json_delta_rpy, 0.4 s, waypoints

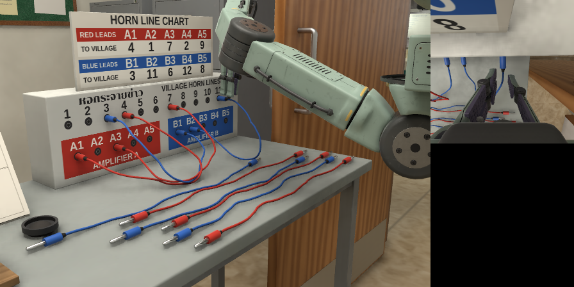R 797 -222 167, 13 -1 -99, -3 -100 0, 23. Base. Camera 31 767 324, 62 -74 -25, -77 -64 -1

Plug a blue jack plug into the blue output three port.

{"arm": {"position": {"x": -60.5, "y": 45.1, "z": 5.8}, "rotation": {"roll": 0.0, "pitch": 1.4, "yaw": -24.7}, "grip": 0.32}, "base": {"forward": -0.1, "left": 0.0, "turn_left": 0.0}}
